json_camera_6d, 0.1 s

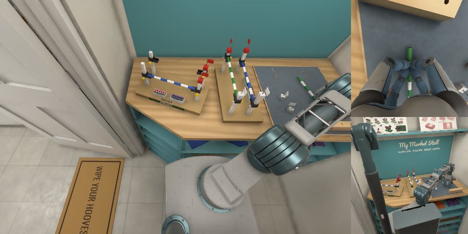R 743 -72 786, 0 50 87, -83 -49 28, 9, tips 0 -13 156, 14 0 157, 0 15 156, -14 0 156. Base. Camera 673, 0 -50 -87
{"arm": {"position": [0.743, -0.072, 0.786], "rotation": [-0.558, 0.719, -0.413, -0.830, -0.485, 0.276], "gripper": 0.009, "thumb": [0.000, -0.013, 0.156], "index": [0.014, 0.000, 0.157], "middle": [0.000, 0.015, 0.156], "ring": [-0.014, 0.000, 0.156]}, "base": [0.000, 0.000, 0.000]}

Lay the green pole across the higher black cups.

{"arm": {"position": [0.743, -0.072, 0.786], "rotation": [-0.558, 0.719, -0.415, -0.830, -0.485, 0.275], "gripper": 0.000, "thumb": [0.000, -0.007, 0.153], "index": [0.004, 0.000, 0.152], "middle": [0.000, 0.007, 0.152], "ring": [-0.005, 0.000, 0.152]}, "base": [0.000, 0.000, 0.000]}
